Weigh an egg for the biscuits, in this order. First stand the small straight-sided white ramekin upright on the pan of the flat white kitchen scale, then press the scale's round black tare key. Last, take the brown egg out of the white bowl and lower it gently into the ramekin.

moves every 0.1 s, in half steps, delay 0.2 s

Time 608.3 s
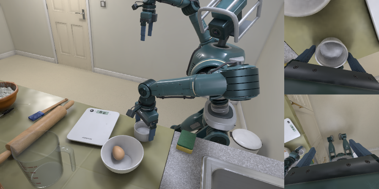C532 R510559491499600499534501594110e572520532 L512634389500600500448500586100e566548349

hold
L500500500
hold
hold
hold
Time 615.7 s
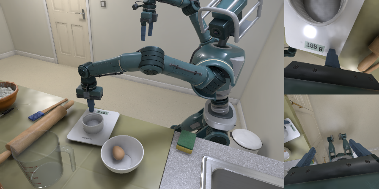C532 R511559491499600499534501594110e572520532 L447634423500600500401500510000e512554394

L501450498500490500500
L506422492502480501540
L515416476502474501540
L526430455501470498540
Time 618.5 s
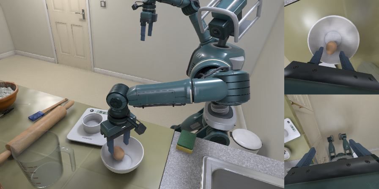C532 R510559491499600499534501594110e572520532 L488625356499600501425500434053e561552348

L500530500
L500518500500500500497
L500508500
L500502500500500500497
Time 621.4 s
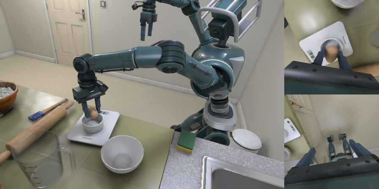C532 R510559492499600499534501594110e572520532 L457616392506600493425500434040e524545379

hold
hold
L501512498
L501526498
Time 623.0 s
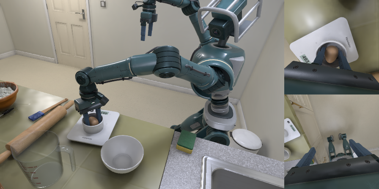C532 R510559492499600499534501594110e572520532 L457628392506600493425500434041e522549379

hold
L500492500
L500482500
L499470502
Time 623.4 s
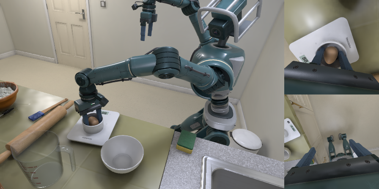C532 R510559492499600499534501594110e572520532 L457629392506600493425500434046e522549379

L499460502
L500446500500500500540
L503432500500500500540
L513422502500500500540
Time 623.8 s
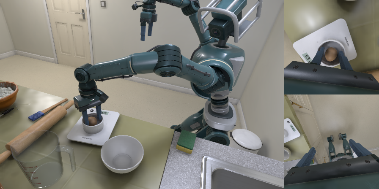C532 R510559492499600499534501594110e572520532 L457622392506600493425500434046e524546379

L528416506500500500540
L540418510498500499540
L547430510498500499535
L541448508
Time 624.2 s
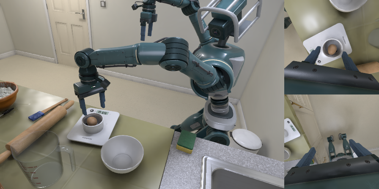C532 R510559491499600499534501594110e572520532 L461605393506600493425500434079e531539377

L531466506
L518482503
hold
hold
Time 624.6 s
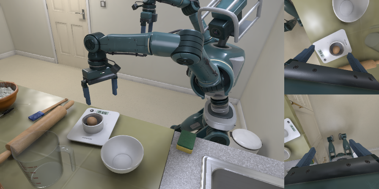C532 R510559491499600499534501594110e572520532 L469595395506600493425500434109e536535375

hold
hold
hold
hold
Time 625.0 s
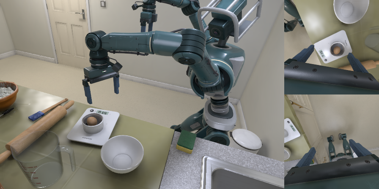C532 R510559491499600499534501594110e572520532 L469595395506600493425500434109e536535375

hold
hold
hold
hold
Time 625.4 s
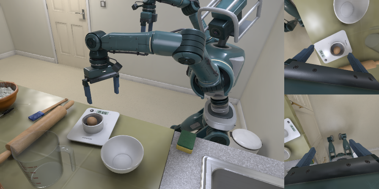C532 R510559491499600499534501594110e572520532 L469595395506600493425500434109e536535375

hold
hold
hold
hold
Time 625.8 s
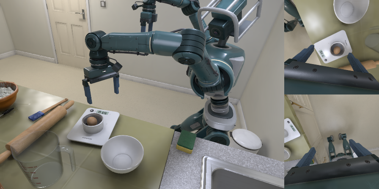C532 R510559491499600499534501594110e572520532 L469595395506600493425500434109e536535375

done
